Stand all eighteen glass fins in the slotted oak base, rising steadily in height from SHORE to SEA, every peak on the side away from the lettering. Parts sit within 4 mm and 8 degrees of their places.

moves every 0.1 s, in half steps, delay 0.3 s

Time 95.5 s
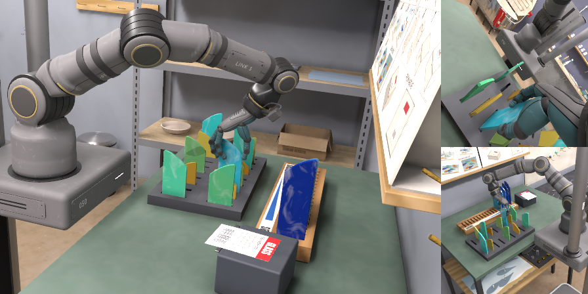C520 R514597504509599506401508511041t514511604i518557604m503574606e466530470

R510476493500526500500
R515484490502538499500
R519490486500548500500
R521494485501552502500
R522496486501554502500
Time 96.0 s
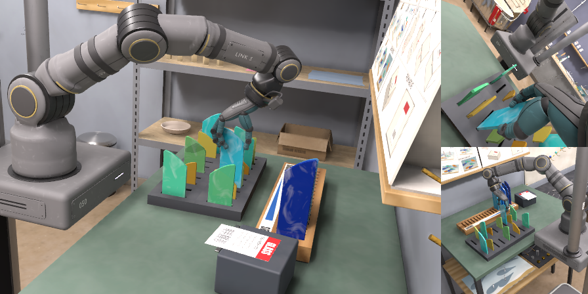C520 R514590504509599505402508518041t514511604i518557604m503574606e465528470

R522496486502556499500
R522496486502556499500
R522496486500556500500
R522496486500554500500e486494478
R522496486500554500500e486492481
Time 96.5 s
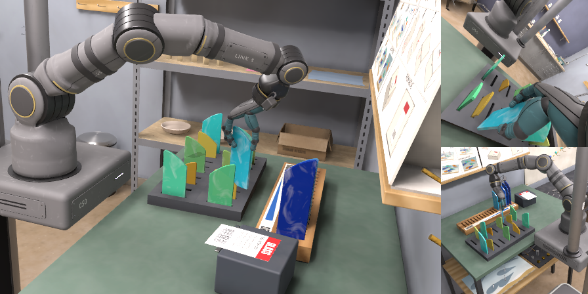C520 R519589501510599502417508554041t514511604i518557604m503574606e464528467

R521496485502554499500
R521496485502556499500
R522496486502556499500
R522496486500556500500t498515498
R522496486500554500500
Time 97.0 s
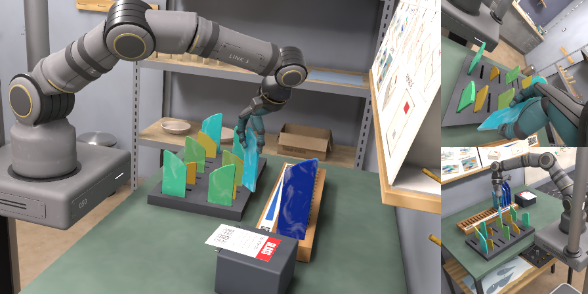C520 R524589498510599497447508584041t514511604i518557604m503574606e461526463

R522496486500554500500
R522496486502554499500
R522496486502556499500
R521498485502556499500
R522496486502556499500
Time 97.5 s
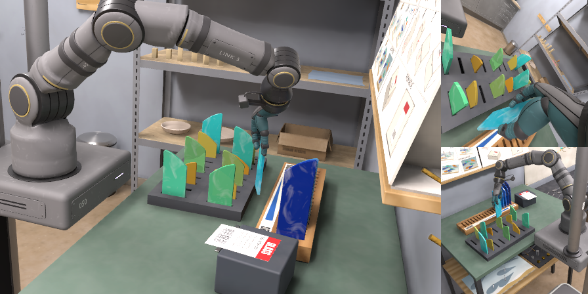C520 R529588496508599493486508599041t513512604i518557604m503574606e457522461

R524496485502554499500
R524498485502554499500
R522498486500554500500
R522496486500556500500
R522496486500556500500
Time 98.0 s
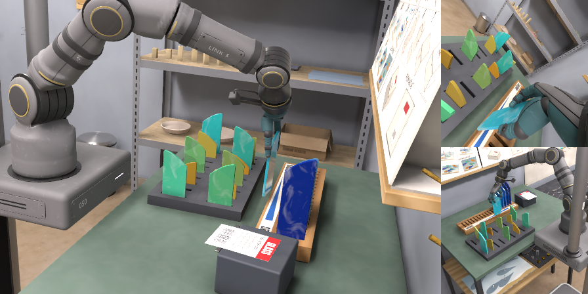C520 R534588493505599491525507597041t513512604i518557604m504574606e453518462

R522496486500554497500
R522498486500554497500
R524496485500554497500
R522496486500556500500
R524496485500556500500
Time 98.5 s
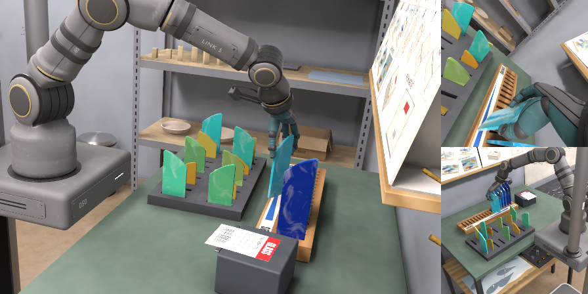C520 R539588490501600490563507578041t513512604i518557604m504574606e450514466

R522496486500556500500
R524496485499554498500
R522496486499554498500
R524498485499554498500
R521498488499552498500
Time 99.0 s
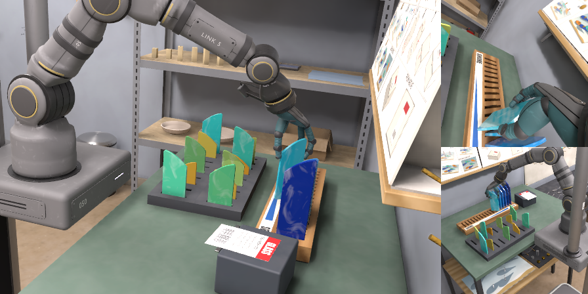C520 R545588487497600491591506541041t513512604i518557604m504574606e450512474

R519498489500546500500
R515500490500538500500
R511502492500528500500
R508502494499518498500
R505502497499510498500
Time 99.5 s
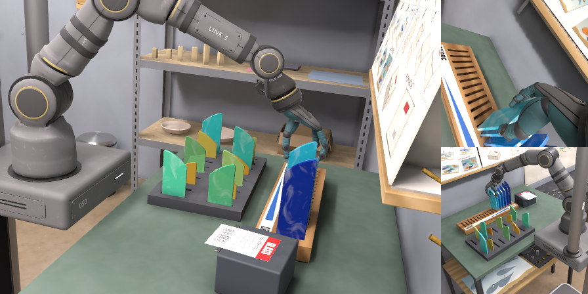C520 R549587485495600492600506505041t513512604i518557604m504574606e452513483

R500502497
R499502498500502500500
hold
hold
hold
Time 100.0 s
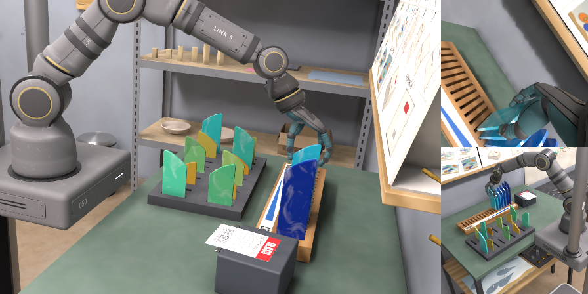C520 R551588484494600493599505488041t513512604i518557604m504574606e454514486

R500502497
R499508498500502500500
R499512498
R499512498
R499510498
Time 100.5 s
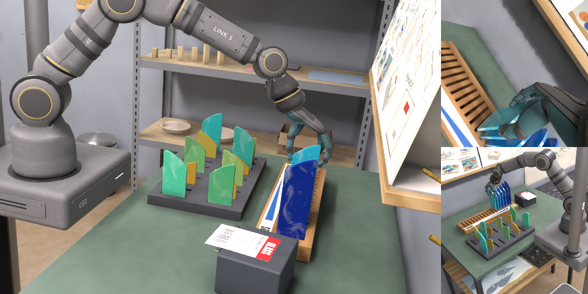C520 R551588484494600493599506487041t513512604i518557604m504574606e454514486

R499510498
R499512498t500515498
R499512498
R500512500
R500510500
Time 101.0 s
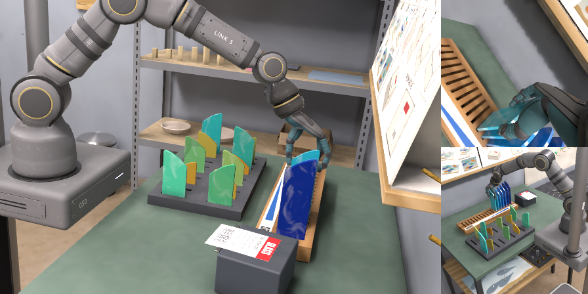C520 R551591483493600493599506486041t513512604i518557604m504574606e454515487

R500510500
R499512498
R499512498
R499510498
R500506497
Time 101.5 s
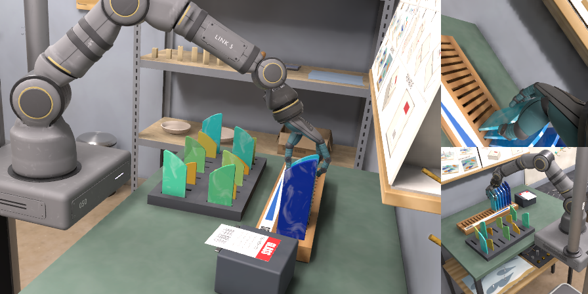C520 R551594484493600493599506487041t513512604i518557604m504574606e455516487

hold
hold
hold
Rt500507499m500492499
Rt500501500m500499500
Rt500499500i500501500m500501500
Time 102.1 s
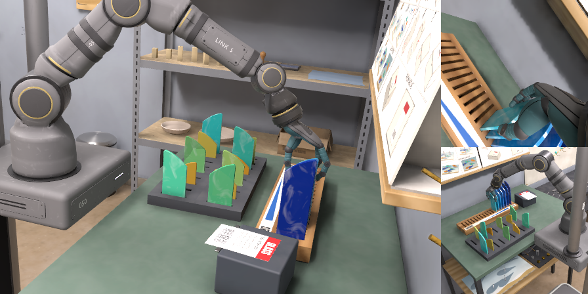C520 R551596483493600493599506487042t513511604i518557604m503574606e456516487

Rt500499500i500502500m500502500
Rt500498500i500503500m500502500
Rt500498500i500504500m500503500
Rt500491500i500514502m500508500
Ri500517502
Ri500514501m500504500
Ri500507500m500499500
R500496500t500495500i500507500m500502500
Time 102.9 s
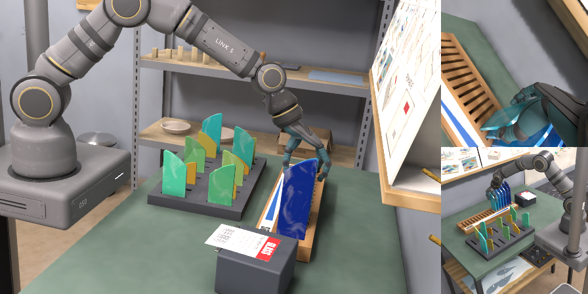C520 R551596483493600493599506487058t513504605i518567605m503581606e456517487

R503488500m500501500
R501482512m500500499
R498480531
R488482558
R476486584500498500500
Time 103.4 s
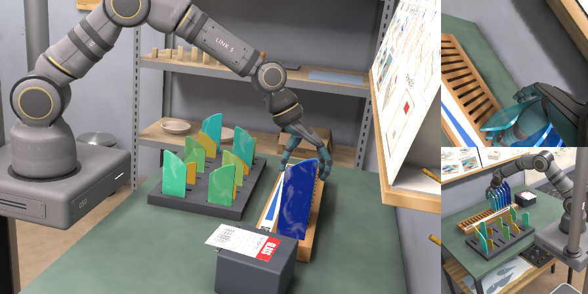C520 R551595484494600493599505487074t513496605i518582606m503584606e456516487

R461488600502498499500
R447490607
R437490607503500498500
R431490606503500498500
R430490605503500498500
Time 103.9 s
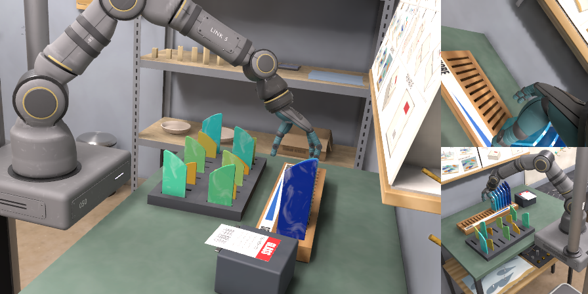C520 R547592500494600493599505487074t513496605i518582606m503583605e452514493

R431492606503500498500
R433492605505500497500
R433492605505498497500
R431492606505498497500
R431492606503500498500
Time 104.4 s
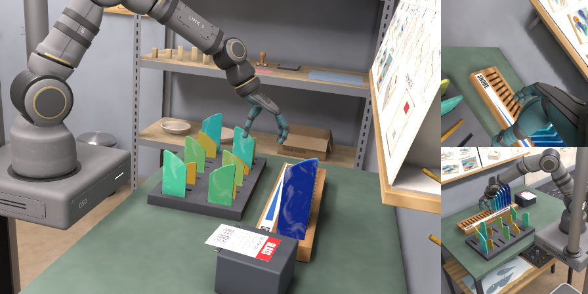C520 R531590523496600496599503487074t513496605i518582606m503583605e441509501

R433492605503500498500
R433492605503500498500
R433492602
R436492600
R443494588503500500500
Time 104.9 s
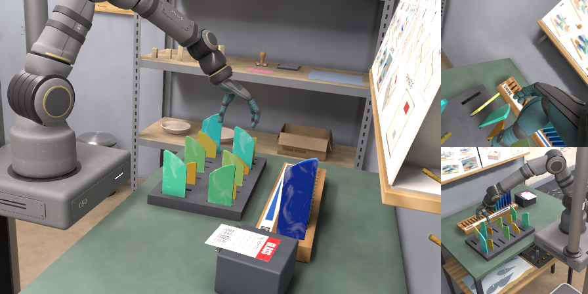C520 R516588547499600498599501488074t513496605i518582606m503583605e433507506

R454498573
R467500551
R481502531
R491502514
hold
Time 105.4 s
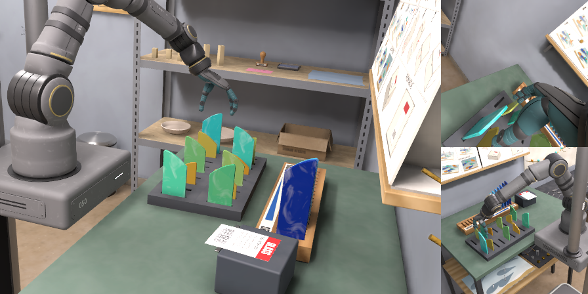C520 R502587567500600500599500488074t513496605i518582606m503583605e429509512

hold
hold
R500508497500498500500
R500518497
R500534497
R500546497
